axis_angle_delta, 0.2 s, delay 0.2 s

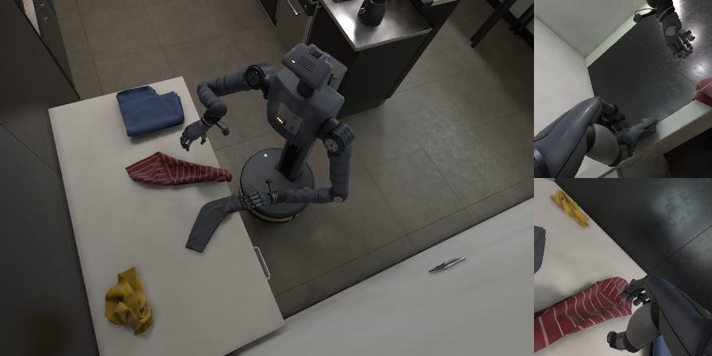R 452 -258 963, 16 -7 -99, 96 -24 17, 61, tips 15 9 124, 21 85 126, 4 85 125, -13 86 122, -28 88 109. L 442 57 783, 90 -41 -14, -12 6 -99, 26, tips 15 -27 124, 21 -67 125, 4 -69 125, -12 -67 122, -27 -70 109. Base. Camera 875 380 2252, -38 -20 -90, -67 74 11

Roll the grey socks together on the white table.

right gripper: 6.1; thumb: 0.0 0.0 0.0; index: 0.0 0.0 0.0; middle: 0.0 0.0 0.0; ring: 0.0 0.0 0.0; little: 0.0 0.0 0.0
left position: -0.1 0.1 0.4; rotation: 0.46 0.89 0.01 1.6; gripper: 0.0; thumb: 0.1 -1.4 -0.4; index: 0.0 1.0 -0.2; middle: 0.0 0.6 -0.2; ring: 0.0 0.6 0.0; little: 0.0 0.6 0.0
base: 0.0 0.0 0.0
